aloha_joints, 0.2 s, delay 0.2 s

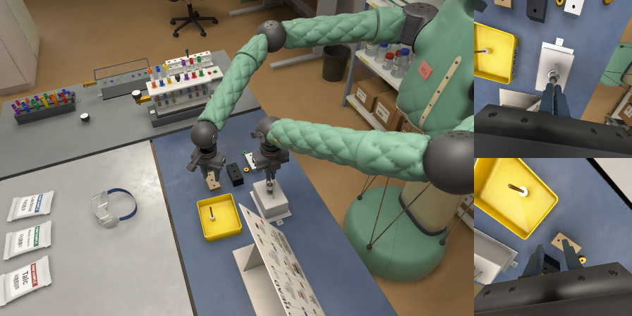R joints 91 18 -103 68 94 -78 -5, 957 -24 907, 1 0 -100, 82 -58 1, 36. L joints 111 30 -123 104 103 -65 -20, 768 86 964, 0 0 -100, -100 -7 0, 5. Torso joints 675. Camera 1017 800 1863, -13 -67 -73, -96 26 -6
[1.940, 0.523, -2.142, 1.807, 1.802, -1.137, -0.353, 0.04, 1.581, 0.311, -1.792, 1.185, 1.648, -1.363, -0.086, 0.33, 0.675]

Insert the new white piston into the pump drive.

[1.938, 0.522, -2.143, 1.806, 1.800, -1.135, -0.353, 0.00, 1.594, 0.442, -1.804, 1.387, 1.622, -1.350, 0.288, 0.33, 0.677]
